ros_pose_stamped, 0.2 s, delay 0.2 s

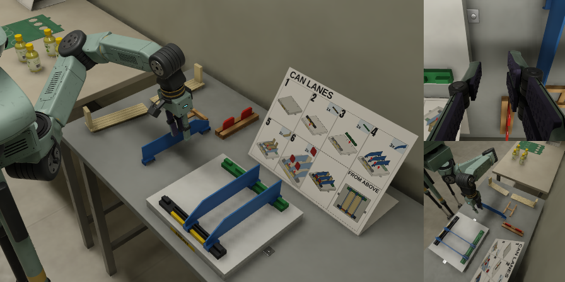R 601 -146 145, 14 -1 -99, 0 100 -1, 30. Base. Camera -15 -959 966, 51 57 -64, 75 -66 1
pose: {position: {x: 0.6009, y: -0.1463, z: 0.1449}, orientation: {x: -0.001, y: 0.997, z: -0.005, w: 0.073}}
gripper: {position: 0.0300}
base: {forward: 0.0000, left: 0.0000, turn_left: 0.000}

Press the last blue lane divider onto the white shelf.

pose: {position: {x: 0.6138, y: -0.0596, z: 0.1448}, orientation: {x: 0.000, y: 0.982, z: 0.000, w: 0.188}}
